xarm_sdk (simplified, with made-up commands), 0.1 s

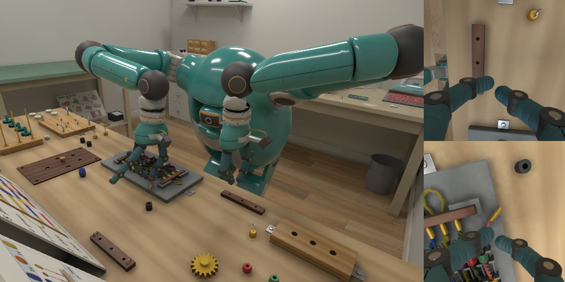R 459 31 54, 11 -2 -99, 98 -19 11, 47, tips 0 -9 145, 12 104 128, -12 8 146. L 381 243 94, -7 0 -100, 100 0 -7, 48, tips 0 9 145, 12 -9 146, -12 -103 128. Base. Camera 851 517 434, -73 -54 -42, -60 80 4
right.set_servo_cartesian([459.2, 30.9, 54.0, 173.7, 0.0, 78.9])
right.set_gripper_position(320)
right.move_thumb(0.0, -8.8, 145.4)
right.move_index(11.5, 103.7, 128.2)
right.move_middle(-11.5, 7.9, 146.4)
left.set_servo_cartesian([380.9, 242.9, 93.6, -176.1, 0.2, 89.8])
left.set_gripper_position(324)
left.move_thumb(0.0, 9.2, 145.2)
left.move_index(11.5, -8.5, 146.3)
left.move_middle(-11.5, -103.4, 128.0)
base.move(0.0, 0.0, 0.0)

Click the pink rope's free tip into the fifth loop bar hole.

right.set_servo_cartesian([460.4, 42.0, 35.0, 173.7, 0.0, 82.9])
right.move_thumb(0.0, -8.6, 145.3)
right.move_index(11.5, 103.6, 128.4)
right.move_middle(-11.5, 8.9, 147.4)
left.set_servo_cartesian([381.4, 242.9, 93.2, -176.1, 0.2, 89.8])
left.set_gripper_position(326)
left.move_thumb(0.0, 9.1, 145.2)
left.move_index(11.5, -8.4, 146.3)
left.move_middle(-11.5, -103.5, 127.9)
